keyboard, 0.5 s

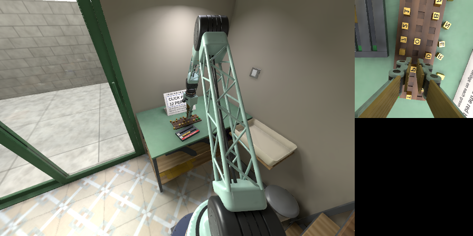R 113 733 912, 0 100 0, -45 0 89, 13. Base. Camera 804, 0 64 77, 100 0 0

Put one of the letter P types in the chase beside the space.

> d3 r10 s28 q33 x13
